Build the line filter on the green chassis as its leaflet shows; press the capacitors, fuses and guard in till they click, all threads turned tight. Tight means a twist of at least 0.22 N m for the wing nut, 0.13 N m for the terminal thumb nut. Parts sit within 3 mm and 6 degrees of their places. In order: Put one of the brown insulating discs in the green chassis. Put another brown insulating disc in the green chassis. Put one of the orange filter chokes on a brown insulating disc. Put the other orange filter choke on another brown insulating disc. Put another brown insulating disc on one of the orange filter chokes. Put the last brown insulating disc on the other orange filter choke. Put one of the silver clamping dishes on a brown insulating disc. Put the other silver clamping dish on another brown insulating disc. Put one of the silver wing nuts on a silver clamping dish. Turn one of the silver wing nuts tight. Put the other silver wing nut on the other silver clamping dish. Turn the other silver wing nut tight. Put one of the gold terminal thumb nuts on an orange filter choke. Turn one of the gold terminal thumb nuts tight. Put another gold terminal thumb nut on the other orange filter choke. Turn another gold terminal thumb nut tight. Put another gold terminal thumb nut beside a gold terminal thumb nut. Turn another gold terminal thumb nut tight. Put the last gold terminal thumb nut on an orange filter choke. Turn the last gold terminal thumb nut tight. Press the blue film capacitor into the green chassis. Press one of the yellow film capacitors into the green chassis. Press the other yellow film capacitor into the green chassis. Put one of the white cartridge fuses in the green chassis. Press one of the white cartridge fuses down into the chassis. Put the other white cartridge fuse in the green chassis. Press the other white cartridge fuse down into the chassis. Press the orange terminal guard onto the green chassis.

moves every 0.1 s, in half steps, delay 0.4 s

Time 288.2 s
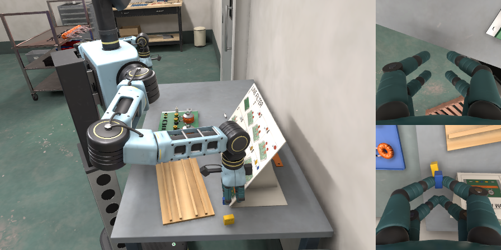C532 R527654398502600499488501599006t518489630i519512630m481506631r481496631e457587373 L440642608500600500532500405025t519520631i519480631m481480631r481520631e365594596

R492498676502434501500e669490544
R481498674502428501500
R468498674502424501500
R450498668502422501500
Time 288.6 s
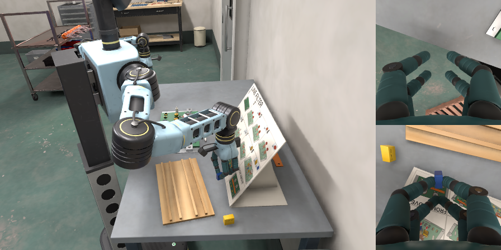C532 R527654427501600499453501588006t518489630i519512630m481506631r481496631e479586374 L440642608500600500532500405025t519520631i519480631m481480631r481520631e365594596

R434498663503424502500
R416498655503432502500e629486648
R404498648503444502500e609488666
R396498641503454499500e589490680
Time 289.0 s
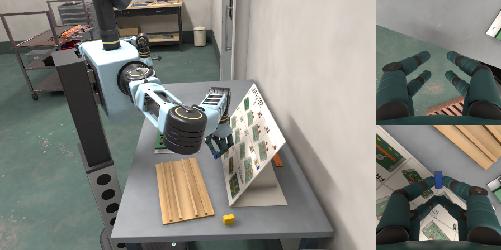C532 R524654457501600499422501562006t518489630i519512630m481506631r481496631e508584387 L440642608500600500532500405025t519520631i519480631m481480631r481520631e365594596

R389498637502464501500e566500692
R383498633503472502500e539508694
R378500628503478502500e514512698
R375500626503482502500
